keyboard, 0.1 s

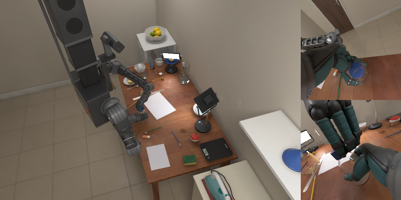R -185 1572 1359, 3 59 81, 100 1 -4, 57, tips 14 11 124, 21 82 125, 5 84 125, -12 85 122. L -186 1500 1349, -2 100 1, 73 1 69, 0, tips 15 -61 114, 23 -57 125, 4 -48 123, -12 -53 122. Base. Camera 2388, -5 72 69, 100 7 0

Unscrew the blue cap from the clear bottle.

R> x15 L> r1 s2 thumb 2 -18 -8 index -1 12 -4 middle 0 6 -3
